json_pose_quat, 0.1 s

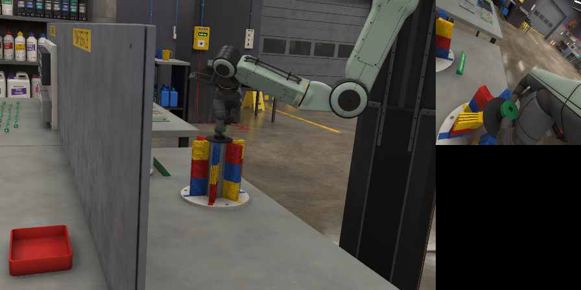R 166 -474 218, 0 -2 -100, -91 -42 1, 18, tips 21 31 129, 23 81 131, 8 54 76, -13 51 68. Base. Camera 1351 322 510, -81 -55 -23, -57 82 7
{"arm": {"position": [0.166, -0.474, 0.218], "rotation": [0.007, 0.844, -0.537, 0.006], "gripper": 0.018, "thumb": [0.021, 0.031, 0.129], "index": [0.023, 0.081, 0.131], "middle": [0.008, 0.054, 0.076], "ring": [-0.013, 0.051, 0.068]}, "base": [0.000, 0.000, 0.000]}

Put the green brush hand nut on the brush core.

{"arm": {"rotation": [0.001, 0.777, -0.629, 0.001], "gripper": 0.015, "thumb": [0.021, 0.031, 0.128], "index": [0.023, 0.080, 0.131], "middle": [0.008, 0.053, 0.076]}}
